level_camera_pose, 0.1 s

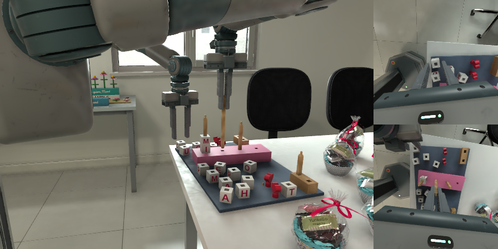R 121 166 870, 0 100 0, 98 0 18, 9. L -24 302 985, 0 100 0, 92 0 39, 41. Base. Camera 1151, 0 26 97, 100 0 0
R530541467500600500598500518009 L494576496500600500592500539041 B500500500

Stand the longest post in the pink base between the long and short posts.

R530542467500600500598500518000
